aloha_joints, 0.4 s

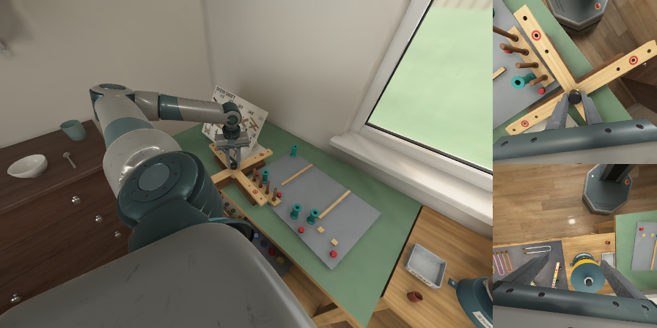R joints 112 48 -96 97 -74 99 -131, 603 -304 390, 0 0 -100, 0 100 0, 128. L joints 101 105 -119 118 78 -75 88, 312 612 95, 0 1 -100, -96 28 0, 31. Torso joints 722. Base. Head 62 45. Camera 91 71 690, 33 62 -71, 88 -47 0
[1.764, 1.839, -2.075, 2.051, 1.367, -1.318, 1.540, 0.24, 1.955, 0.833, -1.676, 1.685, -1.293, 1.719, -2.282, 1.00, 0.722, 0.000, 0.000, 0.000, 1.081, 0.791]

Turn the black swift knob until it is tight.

[1.733, 1.832, -2.071, 2.045, 1.371, -1.287, 0.489, 0.15, 1.955, 0.831, -1.676, 1.684, -1.293, 1.719, -2.281, 1.00, 0.723, 0.000, 0.000, 0.000, 1.081, 0.791]
